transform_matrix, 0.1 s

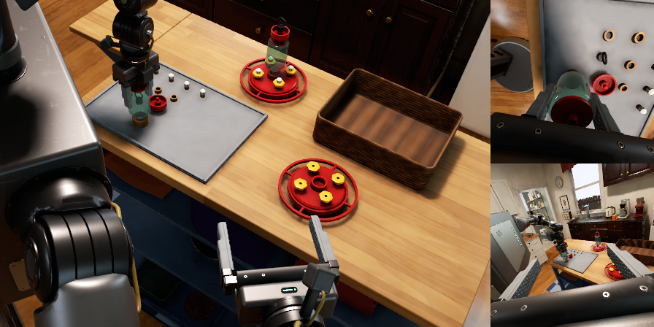R 301 -304 1377, 30 95 -7, 95 -30 -1, 110. L 357 428 979, -1 0 -100, 93 37 0, 57. Camera 40 -660 1985, 34 57 -74, 89 -44 7
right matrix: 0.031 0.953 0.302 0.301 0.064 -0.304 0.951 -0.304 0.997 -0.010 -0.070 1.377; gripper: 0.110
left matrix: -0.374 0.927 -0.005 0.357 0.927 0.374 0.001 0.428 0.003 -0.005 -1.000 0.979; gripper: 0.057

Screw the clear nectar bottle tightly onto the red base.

right matrix: 0.031 0.953 0.302 0.301 0.064 -0.303 0.951 -0.304 0.997 -0.010 -0.070 1.377
left matrix: -0.376 0.927 -0.005 0.357 0.927 0.376 0.001 0.428 0.003 -0.004 -1.000 0.980; gripper: 0.047
